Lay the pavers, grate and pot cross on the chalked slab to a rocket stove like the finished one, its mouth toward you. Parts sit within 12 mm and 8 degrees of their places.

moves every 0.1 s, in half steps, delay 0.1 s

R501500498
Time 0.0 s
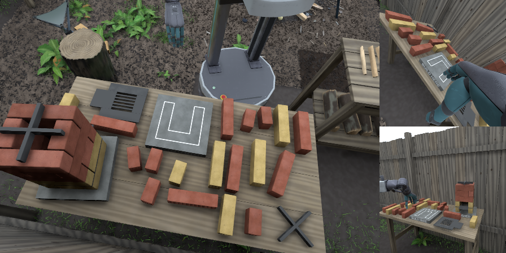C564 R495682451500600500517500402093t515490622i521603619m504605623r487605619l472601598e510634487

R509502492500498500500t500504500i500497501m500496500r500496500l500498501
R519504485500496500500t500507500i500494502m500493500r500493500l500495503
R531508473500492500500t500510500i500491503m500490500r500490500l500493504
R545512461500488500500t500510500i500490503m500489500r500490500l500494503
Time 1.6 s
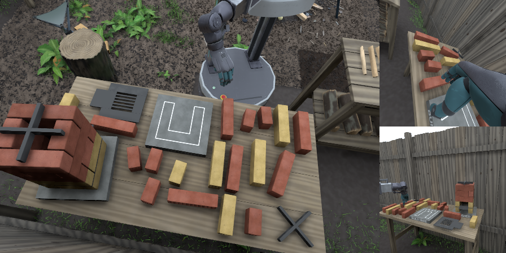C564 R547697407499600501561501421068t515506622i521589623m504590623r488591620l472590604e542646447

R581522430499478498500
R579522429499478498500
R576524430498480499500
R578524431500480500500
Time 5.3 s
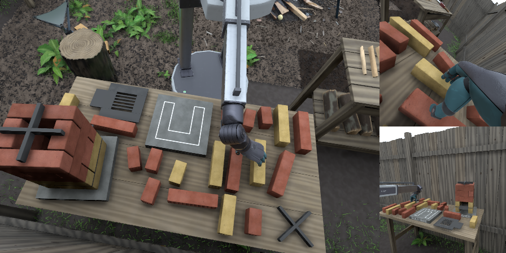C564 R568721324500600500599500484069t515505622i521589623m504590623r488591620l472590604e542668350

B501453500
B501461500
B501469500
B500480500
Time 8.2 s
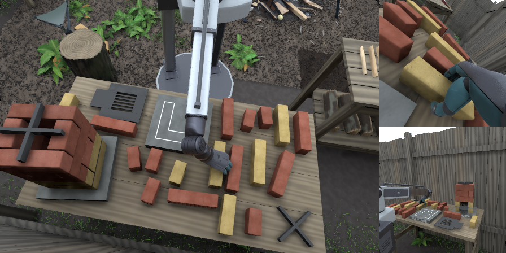C564 R540735320501600500599499484054t515511622i521581623m504580623r488584620l472585605e514680345

Rr500496500l500499500
Rt500502500r500495500l500497501
Rt500503500r500495500l500497501
Rt500503500r500495500l500499500
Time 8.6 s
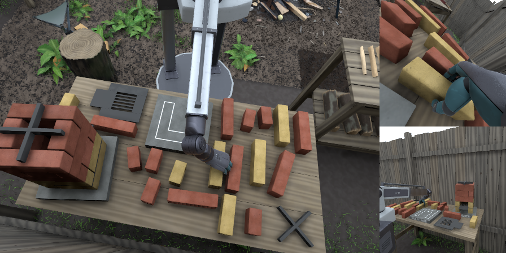C564 R540735320501600499599499483050t515515622i521580623m504580623r488579620l472583606e514680345

Rt500503500r500500499l500497501
Rt500511498i500493500m500497500r500498499l500494501
Rt502524494i500486499m500493499r500496499l500494501
Rt503534489i499481497m500490498
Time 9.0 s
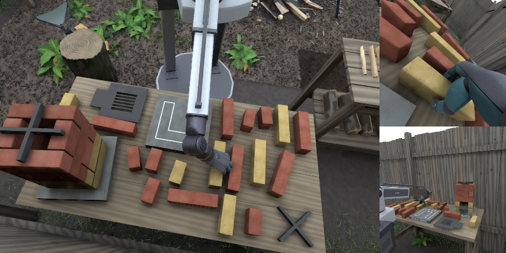C564 R541735320501600499599499484047t515517622i521578623m504579623r488578619l472579607e514680345

Rr500496500
R502502499502500501500t503534488i499481497m500491498r500495500l500496501
hold
hold
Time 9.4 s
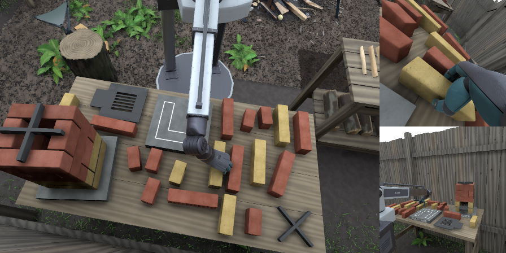C564 R541735320500600500599500484044t515517622i520576623m504577622r487577619l472578607e515680345

Rt503535488i500482497l501498500
R500500500
R500490500
R500472500
R498446501
R491422508
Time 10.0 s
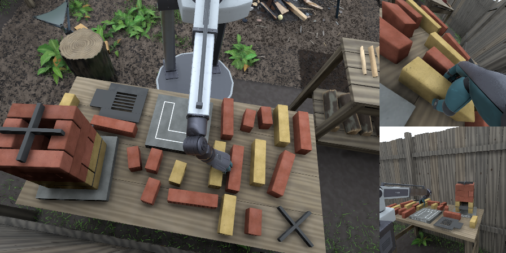C564 R541734319500600500599501484044t516517622i521576623m504577622r487576619l472577607e515679345

R477402522
R460400538
R441422554
R430450563
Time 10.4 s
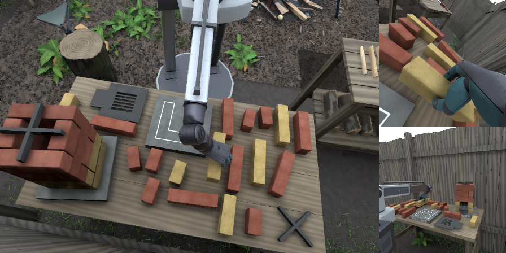C564 R536716324500600500599500484044t517517622i521577623m504577622r487576619l472577607e511663350

R422472569
R421490573
R420502575t500535488i500481497r501495499l500498500
R421508573
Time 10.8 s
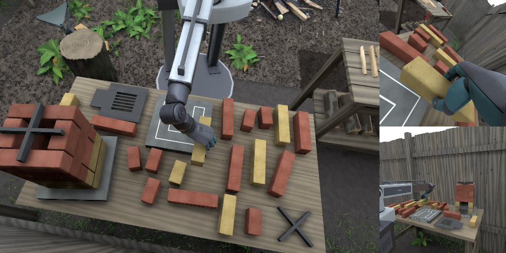C564 R519711339500600500599500484044t517517622i521577623m504577622r487576619l472577607e497658365

R421512571l500499500
R421514571
R421514571
R426512570
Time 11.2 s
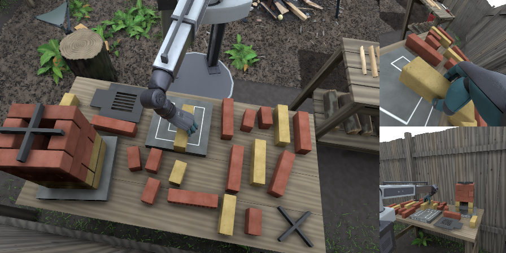C564 R501715355500600500599500484044t516517622i521577623m504577622r488576619l472577607e482661380

R432510564
R440508556
R455504539
R469502527
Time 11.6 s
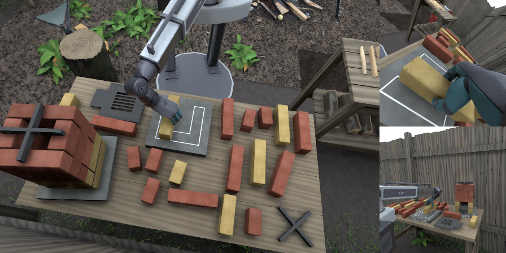C564 R486719370500600500599500484044t516517622i521577623m504577622r488576619l472577607e469665393

R485498515
hold
hold
R501490498
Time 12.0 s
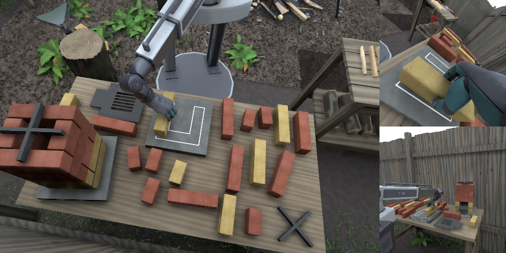C564 R482720374500600500599500484044t516517622i521577623m504577622r488576619l472577607e466666396

Rt499534488m500492499l500498500
hold
hold
hold
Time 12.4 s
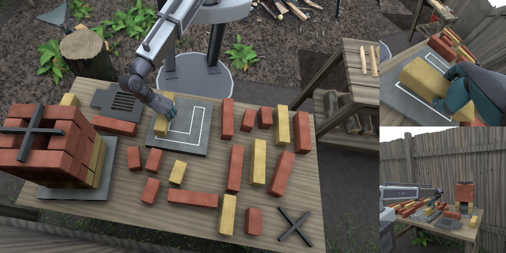C564 R482720373500600500599500484045t515517622i521577623m504577623r488577619l472577607e466666396

hold
R502502499
R502512499
R500516500
R500514500
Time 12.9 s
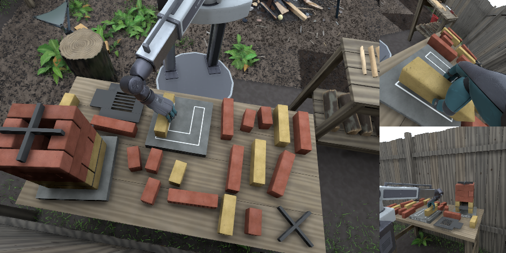C564 R482722373500600500599500484045t515517622i521577623m504577623r488577619l472577607e466667396

R500508500
R502500499
R502496501
hold
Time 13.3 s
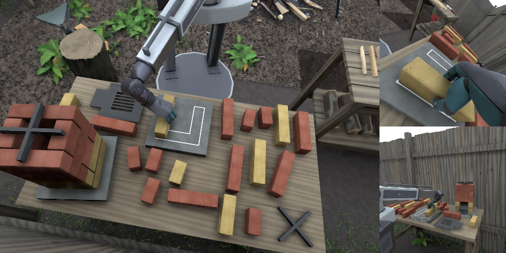C564 R482726373500600500599500484045t515517622i521577623m504577623r488577619l472577607e466671395

R500492500
hold
Rt496510498i500504500m500508500r500507500l499507499
Rt493492500i500512500m500514501r501514500l501509498
Ri499514499m501514501r502514500l503508498
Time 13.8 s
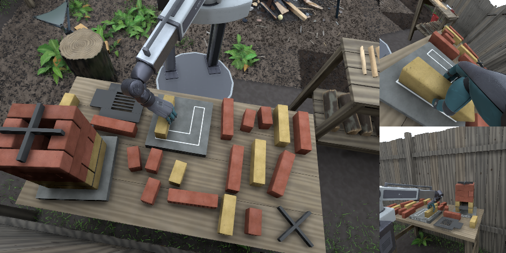C564 R482726373500600500599500484046t515518622i521578623m504578623r488578619l472578607e466671395

Rt497490500i499514498m500514500r501514499l503505498
R501508498t498491499i500510498m500508499r499508500l500507498
Rt498491499i501503500m500503499l498507498
Rt498493499r499500500l497507498
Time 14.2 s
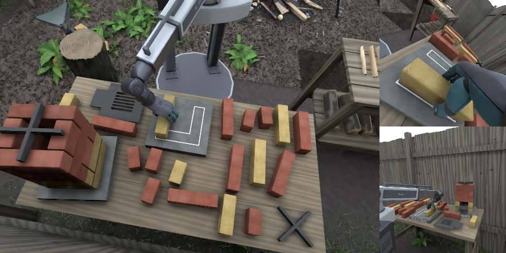C564 R482726373500600500599500484072t509508622i520594621m504596624r489595619l475588604e466671395

Rm500499500
Rt499499500
hold
Ri500501500
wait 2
R500486500t508502501i500496501m500497500r500495500l500497501
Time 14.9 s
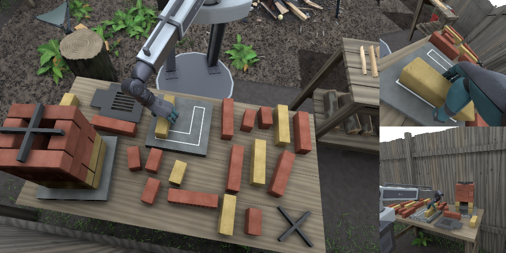C564 R482726373500600500599500484079t507501621i521595622m504595623r488595619l472595602e466671395

R501470498t508504501i500495501m500496500l500496502
R502452492499500502500m500496500l500497501
R505442483498500501500t503502500m499500500l500498501
R514444452491502502500t502513500i499493501m500496500
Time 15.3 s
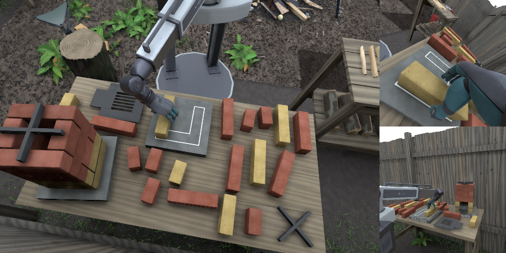C564 R482720373499600500599501484072t514504622i521590623m504592623r488591619l472591603e466665395

R523458421485504502500t501500500i500499500m500498500
R526476403482506503500t500504500i500497501m500498500
R527492400480508505500t499494500i500503500
R527500398478508504500
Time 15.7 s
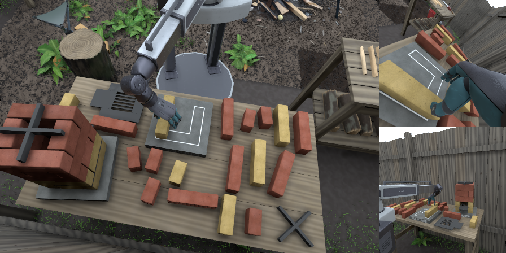C564 R486710357497600491598501481065t515509622i521587623m504590623r488590619l472590604e470657386

R528502396478506504500
R528502396478506504500
R527504398478508504500
R527510398477508506500
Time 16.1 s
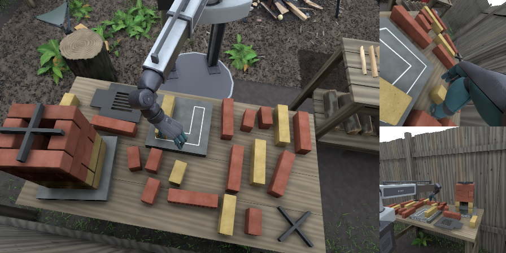C564 R492710334493597476597501476069t515506622i521589623m504590623r488590619l472590604e476658373

R526520401479506507500
R523538421482504503500
R514552446487504502500
R508552471
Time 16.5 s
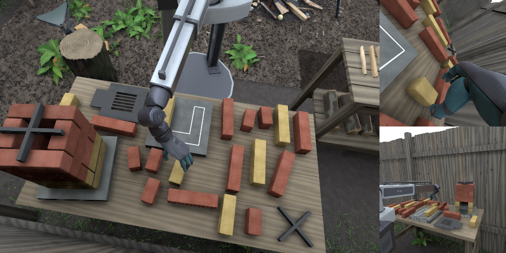C564 R497714313488592463596500471069t515505622i521589623m504590623r488590619l472590604e483663360

R503540490
R501524498
hold
hold
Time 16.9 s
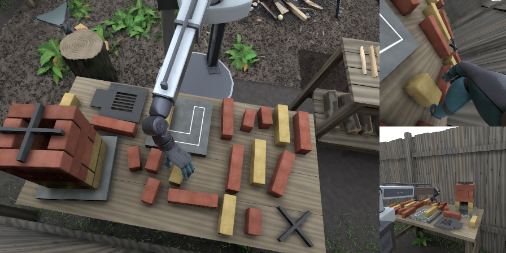C564 R498723309487591461595500470069t515505622i521589623m504590623r488590619l472590604e484671358

hold
R498522501498500501500t500505499i500497500m500497499r500495500l500497501
R496544501t500506499i500495500m500495499r500494500l500496501
R496550499498502499500i500495500m500495500r499494500
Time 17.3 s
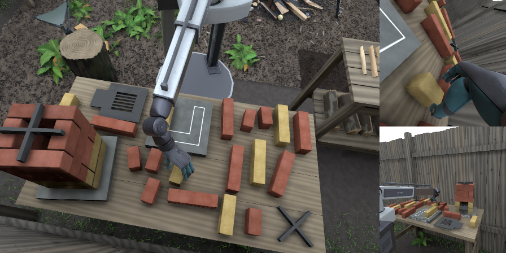C564 R498726309487591460595501470065t515508622i521587623m504588623r488588619l472589604e484673358

R498542499i500494500m500495500r499494500
R500532500i500494500m500495500r500494500l500501500
R500524500t500501500i500494500m500495500r500495500
R500516500t500502500i500495500m500495500r500495500
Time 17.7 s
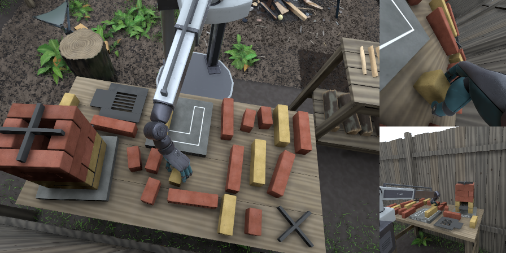C564 R498735309487590459595500469054t515512622i521580623m504582623r487580619l472587605e484682358

R500510500t500503500i500499500m500495500r500495500l500497501
Rt500503500m500499500r500500501l500496501
Rt500503500m500501500r500501500l500496501
Rt500503500l500496501
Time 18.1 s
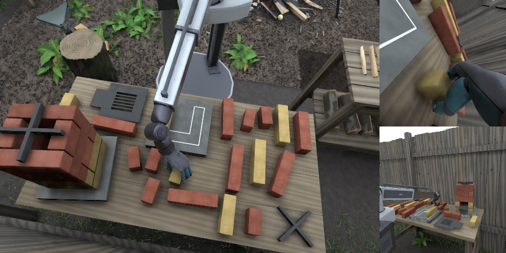C564 R498736309487590459595500469049t515515622i521579623m504579623r487579620l472584606e484684358

Rt500504500l500499500
Rl500498500
Rt500504500i500496500m500498500l500496501
Rt501513498i500491500m500495500r500498500l500494501
Rt502522495i500486499m500493499r501496500
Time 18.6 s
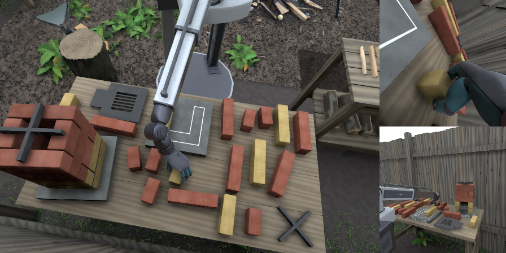C564 R498736309487590459595500469048t515517622i521579623m504580623r487580619l472581606e484684358

Rt502524493i500485498m500493498
Rt502525493i500484498m500492498r500496500l500497501
R500500500t502525493m500492498
R500488500
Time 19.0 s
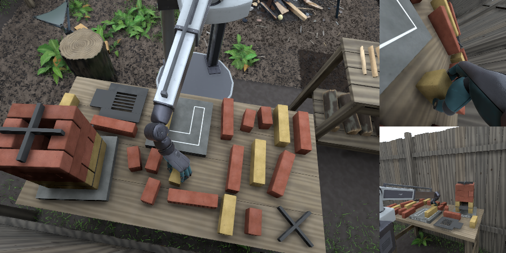C564 R498736309487590459595500469045t515518622i521578623m504578623r487578619l472577607e484684358

R500472500r500496499l501499500
R501450502500504500500
R504432509500508500500
R505426520500520500500
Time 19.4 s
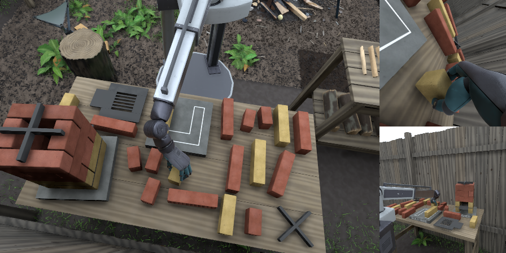C564 R498729310486590460595500467045t517518622i521578623m504578622r487577619l473576607e484679359

R506430531500530500500
R508444536500534500500t499526492l500499500
R509458534500536500500
R507464533500536500500
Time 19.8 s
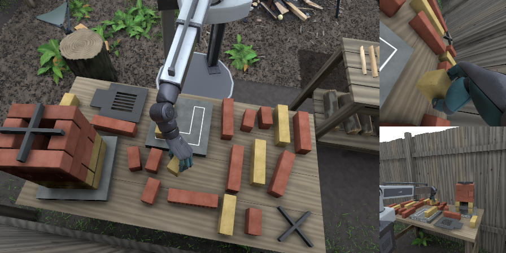C564 R499716316477591464585500447045t517518622i521578623m504578622r487577619l473576607e490667369

R507466533500534500500
R507464533500534500500
R507464533499536502500
R507466535499536502500
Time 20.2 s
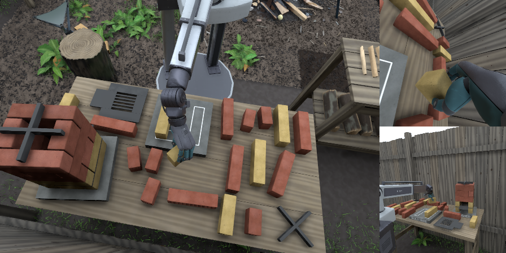C564 R500709324469591472567500426045t517518622i521578623m504578622r487577619l473576607e499660380

R507466535500536500500t498526492m501493499
R505466533500534500500
R505468533500534500500
R507474533502536501500
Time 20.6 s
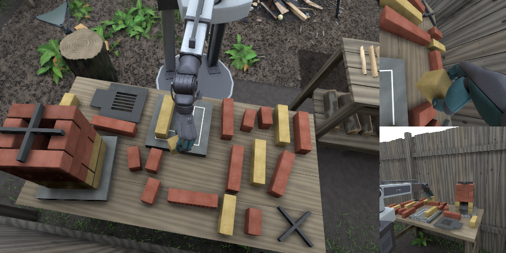C564 R501702332462590481545500411045t516518622i521578623m504578623r487577619l473576607e507654389

R507478533502536501500
R505482533500536500500
R505490533500536500500
R505502533500536500500
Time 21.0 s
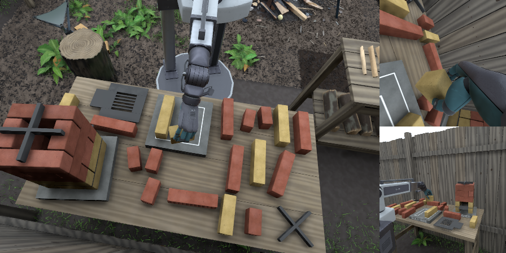C564 R502699340458591492519500402045t516518622i521578623m504578623r487577619l473576607e516650395

R505516533500534500500t497526492r501497500
R506540531500534500500
R504560528502532501500
R503570520502520501500
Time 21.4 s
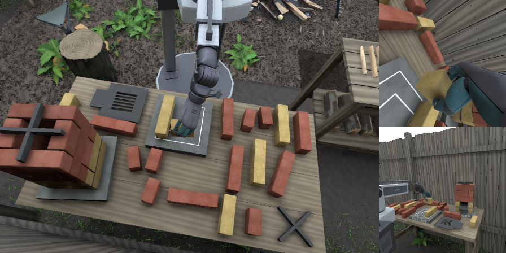C564 R503706348458591503492500400045t515518622i522577623m504578623r488578619l472576607e523654399

R502570509500510500500
R501556504500506500500
R501538502
R502518501
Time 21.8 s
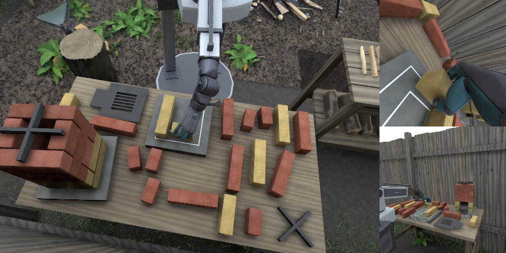C564 R503720350458591507484500401045t515518622i522577623m505578623r488578619l472576607e525667399

Rt500526492i499485498l501498500
hold
hold
R492506500
R483516501502502501500
